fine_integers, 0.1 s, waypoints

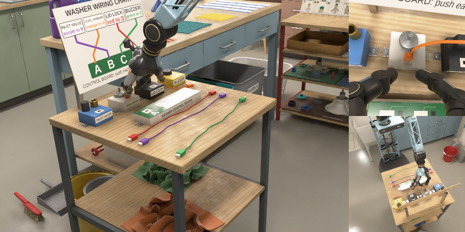R 986 63 90, 55 -10 -83, -6 -100 8, 28, tips 0 -27 176, 30 125 157, 0 24 178, -30 120 161. Base. Camera 40 1140 619, 53 -74 -41, -82 -57 -5
98576,6286,9043,29183,-525,8799,2820,0,-2703,17563,3034,12469,15705,0,2447,17781,-3035,11975,16136,0,0,0

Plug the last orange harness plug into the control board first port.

94238,7075,12781,29056,-420,9070,2800,0,-2686,17568,3034,12286,15800,0,2434,17787,-3034,12579,15651,1,0,-1
